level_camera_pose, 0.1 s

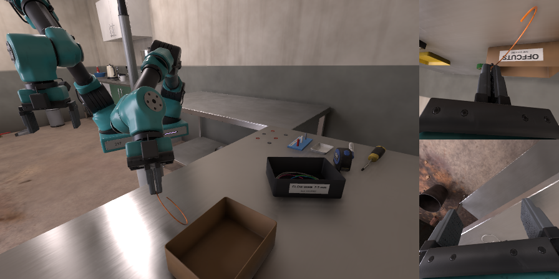R -441 160 546, 0 100 0, 95 0 30, 94. L -124 254 363, 19 79 -58, 95 1 31, 2. Camera 363, -1 37 93, 100 4 0
R390540386500600500595500530094 L469563341519579442595501531002

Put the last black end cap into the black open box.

L473552343515579440597501525000
